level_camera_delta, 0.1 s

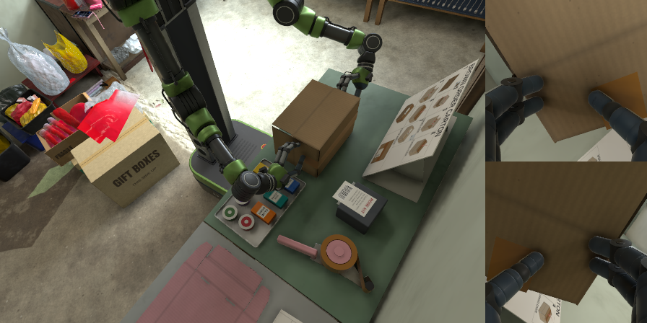R 49 866 570, 65 0 76, -37 -88 31, 44, tips 0 -31 145, 12 30 146, -12 30 146. L 244 865 798, -65 -1 -76, 36 88 -32, 43, tips 0 31 145, 12 -30 146, -12 -30 146. Base. Camera 1007, -14 84 53, 99 16 0

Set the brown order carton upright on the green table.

R503487502516505510501t500499500i500500500m500501500 L498488497507495517501t500501500i500500500m500500500 B500500500
